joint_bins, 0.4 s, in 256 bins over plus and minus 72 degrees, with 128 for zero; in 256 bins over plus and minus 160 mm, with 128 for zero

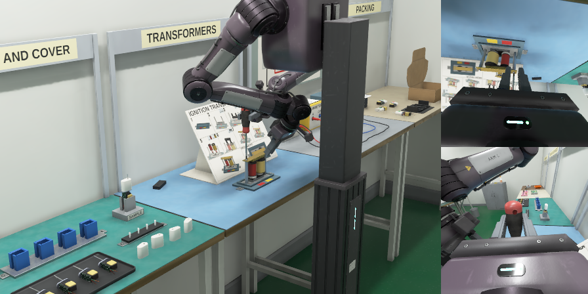R joints 20 53 -69 104 -30 40 17, 268 4 268, -17 98 -5, 98 17 0, 33. L joints 44 11 -132 115 3 -101 -51, 167 -3 156, 56 1 -83, -2 100 0, 15. Torso joints 946. Base. Camera -913 1665 774, 59 -75 -29, -79 -61 -1

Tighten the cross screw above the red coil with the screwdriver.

111 133 134 137 148 119 132 1 128 128 128 128 128 128 128 35 128 128 128 128
